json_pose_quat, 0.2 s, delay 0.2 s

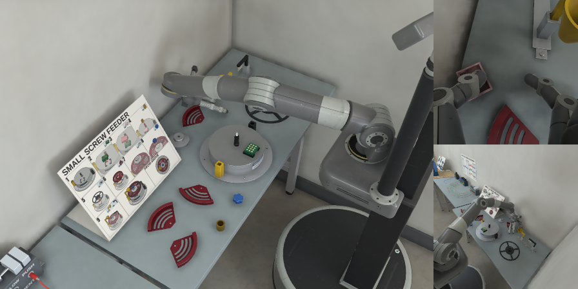R 771 -30 28, 3 -68 -73, -99 -10 6, 60, tips 0 -43 176, 30 125 157, 0 40 178, -30 125 157. Base. Camera -129 1231 1415, 37 -57 -74, -84 -55 0
{"arm": {"position": [0.771, -0.030, 0.028], "rotation": [0.266, 0.696, -0.617, 0.254], "gripper": 0.060, "thumb": [0.000, -0.043, 0.176], "index": [0.030, 0.125, 0.157], "middle": [0.000, 0.040, 0.178], "ring": [-0.030, 0.125, 0.157]}, "base": [0.000, 0.000, 0.000]}

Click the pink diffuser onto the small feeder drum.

{"arm": {"position": [0.736, -0.032, 0.027], "rotation": [0.261, 0.706, -0.608, 0.254], "ring": [-0.030, 0.125, 0.156]}}
